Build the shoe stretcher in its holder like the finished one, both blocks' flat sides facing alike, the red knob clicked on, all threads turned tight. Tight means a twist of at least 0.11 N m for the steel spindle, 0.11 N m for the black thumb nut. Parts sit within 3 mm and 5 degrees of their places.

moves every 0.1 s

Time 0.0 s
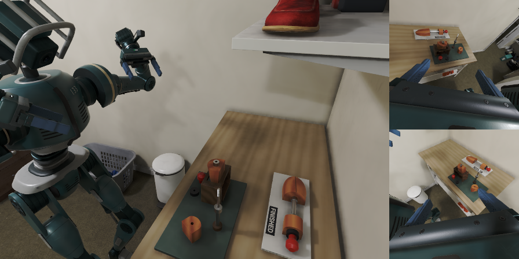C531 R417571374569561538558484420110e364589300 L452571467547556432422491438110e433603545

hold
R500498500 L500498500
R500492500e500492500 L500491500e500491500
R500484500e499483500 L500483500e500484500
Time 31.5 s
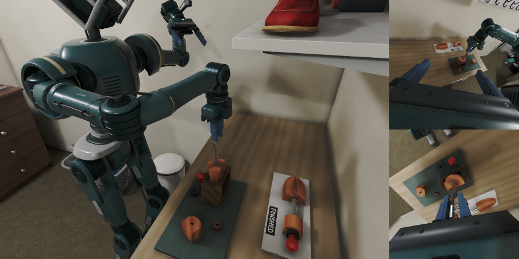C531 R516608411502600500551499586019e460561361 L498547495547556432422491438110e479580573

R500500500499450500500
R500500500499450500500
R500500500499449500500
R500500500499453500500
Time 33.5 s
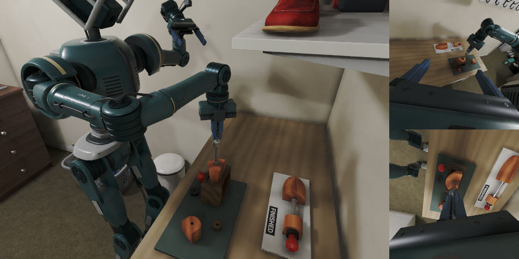C531 R516608411501600499600499501007e460562361 L498547495547556432422491438110e479580573

R501499501502555499500
R501499501502555498500
R501499501502555498500
R501499500502554498500
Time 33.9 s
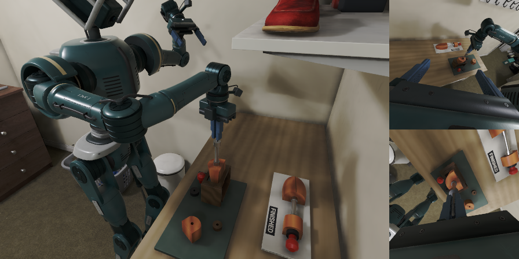C531 R516608411501600500567499426008e460563361 L498547495547556432422491438110e479580573

R501500500501554498500
R501499500501555499500
R501499500501555499500
R501499500501555499500
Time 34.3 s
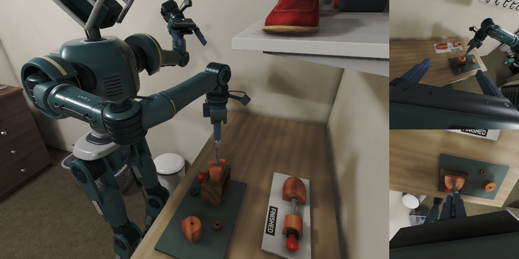C531 R516608411501600500490500400007e460564361 L499547495547556432422491438110e479580573

R500499500501555499500
R500499500501555499500
R500499500502554499500
R501499500502554499500e500508501
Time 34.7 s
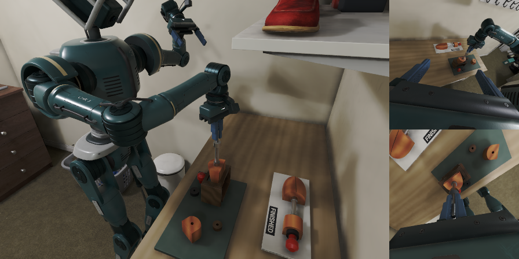C531 R516608411502600500420501440007e460565361 L499547495547556432422491438110e479580573

R501499500502555499500
R501500501502555499500
R501499501502555499500
R501499501502551499500
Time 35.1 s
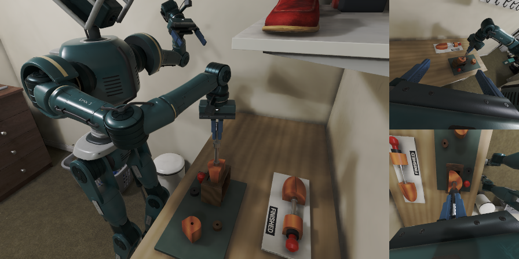C531 R516608411501600499402501519007e460567362 L499547495547556432422491438110e479580573

R501499500501531499500
R501499500501511498500
hold
hold
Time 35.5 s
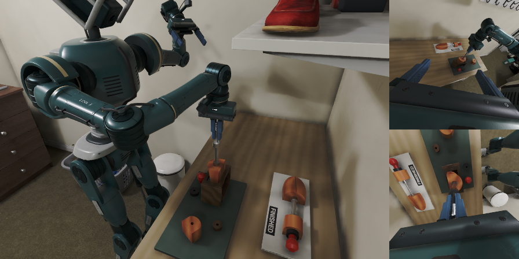C531 R516608411501600500407501537007e460568362 L498547495547556432422491438110e479580573

R501499501500497498531
R501499501500491498500
R500500500500474499500
R500501499499457500500
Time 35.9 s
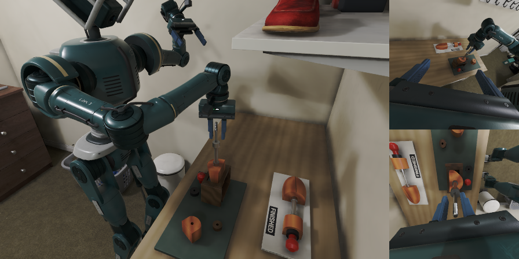C531 R516608411502600500400502509033e460567362 L498547495547556432422491438110e479580573

R500501500499449500500
R499500500499448500500
R499500500499448499500
R500500500499448499500
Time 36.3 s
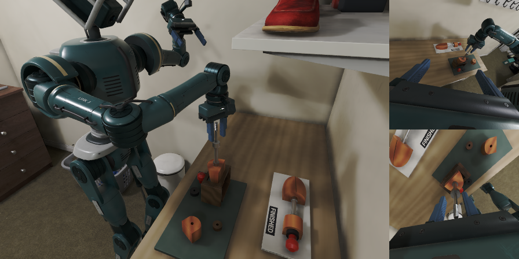C531 R516608411503600500424502435038e460566361 L498547495547556432422491438110e479580573

R500500500498448500500
R500500500498448500500
R500500501499448500500
R500500500499449500500
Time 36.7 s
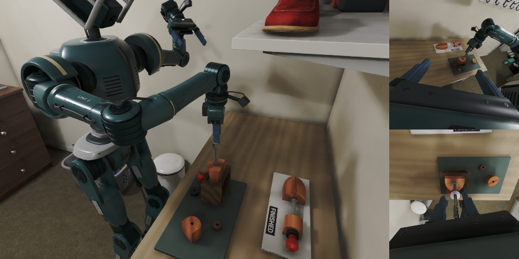C531 R516608411502600500493500400038e460564361 L498547495547556432422491438110e479580573

R501500499499449500500
R500500500499448500500
R500500500498448500500
R500500500498448500500
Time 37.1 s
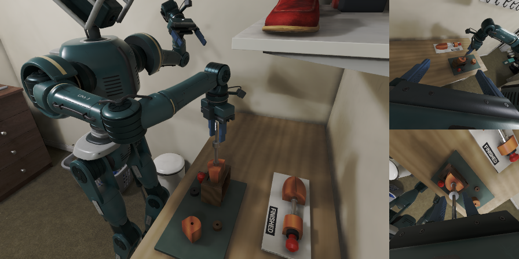C531 R516608411502600499566498425038e460563361 L498547495547556432422491438110e479580573

R500500500499448500500
R500500500499448500500
R500502500499448500500
R500505500499448500500
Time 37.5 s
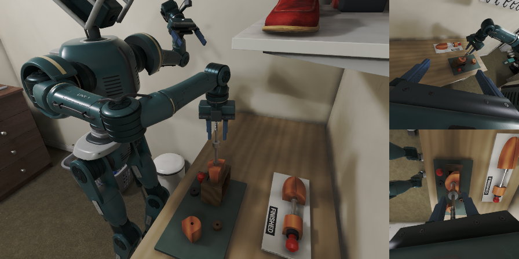C531 R516609411502600500600498495038e460562361 L498547495547556432422491438110e479580573

R500506499499448500500
R500506499499448500500
R500506499499448500500
R500506500498448499500
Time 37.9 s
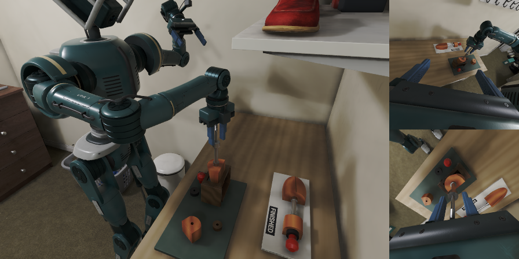C531 R516612410502600500573498569038e459562360 L499547495547556432422491438110e479580573

R500506500498449499500
R500505499499449500500
R500503499499448501500
R500501500498451500500
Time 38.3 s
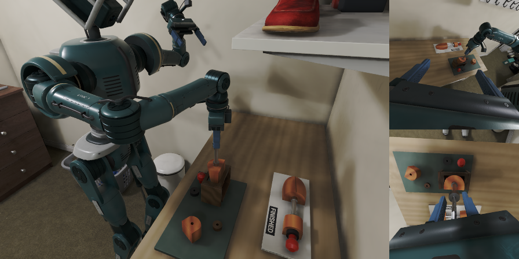C531 R516614410502600500503500600038e459563360 L499547495547556432422491438110e479580573

R500500501499470500500
R500500500500490500500
hold
hold
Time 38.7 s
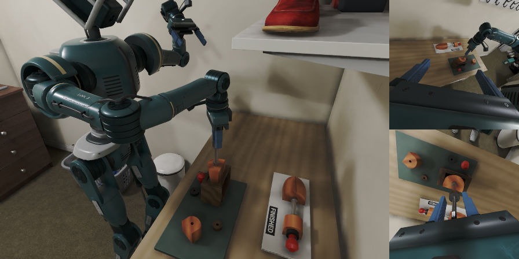C531 R516614410502600500485500599038e459562360 L499547495547556432422491438110e479580573

R500500500500503500462
R500500500500509500500
R500500500501526500500
R500500500501544500500
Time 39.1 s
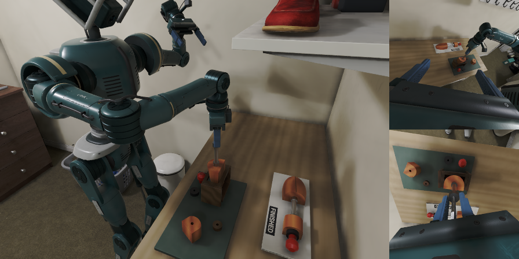C531 R516614410502600500514500599025e459562360 L498547495547556432422491438110e479580573

R500500500501551500500
R500500500502552500500
R501499501502552500500
R501499501502552500500
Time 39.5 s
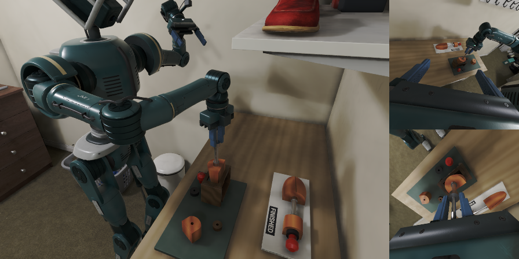C531 R516614410502600500581499559025e459563361 L498547495547556432422491438110e479580573

R500500501502552499500e500507500
R500500500501552499500
R500500500502552499500
R501500500502552499500
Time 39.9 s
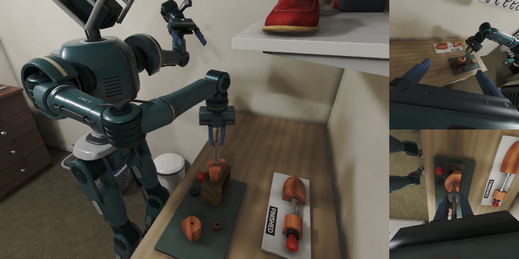C531 R516614410502600500599498484025e459565361 L498547495547556432422491438110e479580573

R501500500501552499500
R501500500501553499500
R501500500501553499500
R500499500501552500500
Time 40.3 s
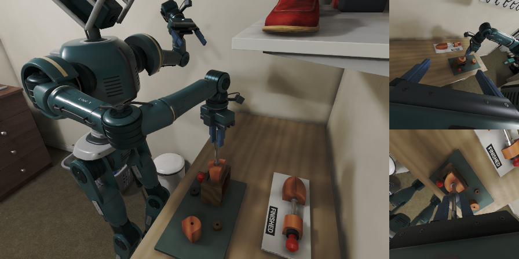C531 R516614410502600500557499418025e459566361 L498547495547556432422491438110e479580573

R500499500501552500500
R500499500501552499500
R500499500501552499500
R500499500502552500500
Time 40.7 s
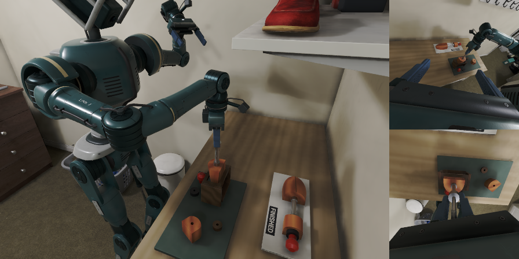C531 R516614410502600500481500402025e459568361 L498547495547556432422491438110e479580573

R501500500502552500500
R500500500501553500500
R500500499501553500500
R500500499501549500500
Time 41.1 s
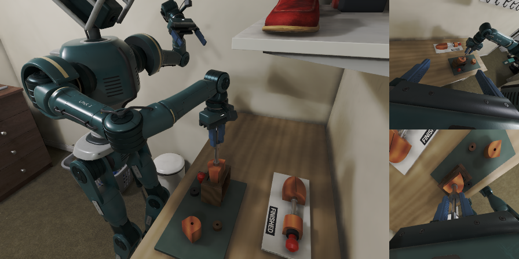C531 R516614410503600500417502444026e459569361 L499547495547556432422491438110e479580573

R500500500501531500500
hold
hold
hold
R500500501501501500523
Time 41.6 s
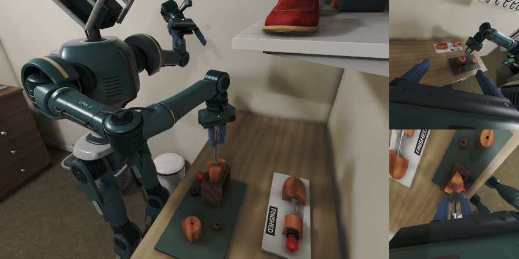C531 R516614410502600499409502460025e459570361 L498547495547556432422491438110e479580573

hold
R500500500500501500500
hold
hold
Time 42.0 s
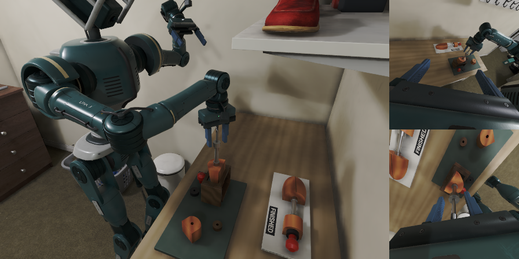C531 R516614410502600500408502461048e459570361 L498547495547556432422491438110e479580573

hold
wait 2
R499492499500500500520
R498484497499499499500
R495481491497499498500
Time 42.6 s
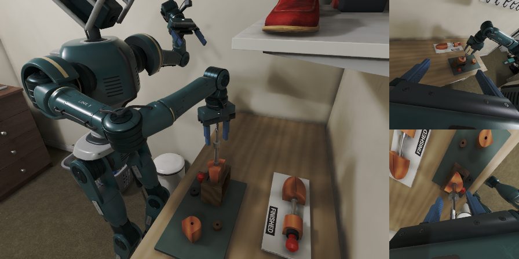C531 R516610410503600499408502460060e459568361 L499547495547556432422491438110e479580573

R491484485495498496500e492486485
R487494476492496494500e487485479
R483507468490495494500e480492472
R481520464489495493500
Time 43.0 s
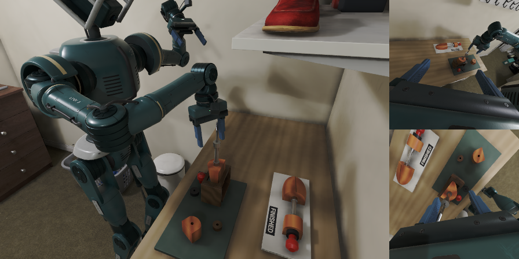C531 R510608400511599488411504455068e453563352 L498547495547556432422491438110e479580573

R481530464488496493500
R483536468489496493500
R484541471490496494500
R485543474491496495500
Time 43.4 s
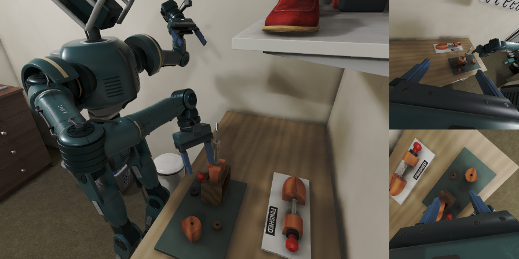C531 R501623386522594472415504448068e442569343 L498547495547556432422491439110e479580573

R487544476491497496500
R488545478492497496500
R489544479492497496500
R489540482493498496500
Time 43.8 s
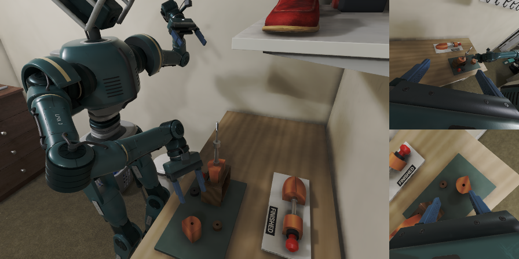C531 R495643376529588461417502444068e435578339 L498547495547556432422491438110e479580573

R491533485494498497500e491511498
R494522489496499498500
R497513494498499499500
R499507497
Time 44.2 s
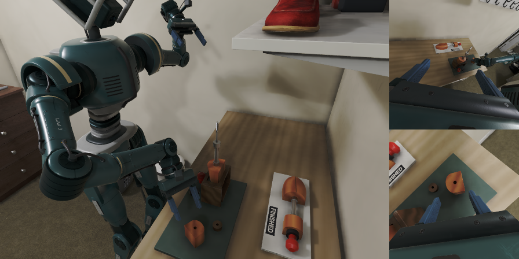C531 R492654371532584457419501442068e432582339 L498547495547556432422491438110e479580573

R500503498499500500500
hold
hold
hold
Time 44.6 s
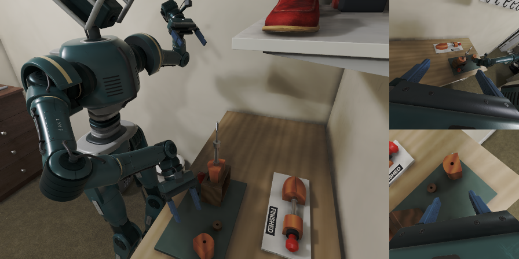C531 R491655371532584456419500442068e432582339 L499547495547556432422491438110e479580573

hold
hold
R504499494
R508499486500500499500
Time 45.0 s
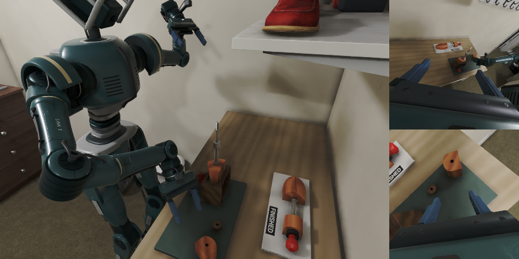C531 R493655369532584456419501442068e431582339 L499547495547556432422491438110e479580573

R513500477499499499500
R516502472
R517510474499499499500
R516518477
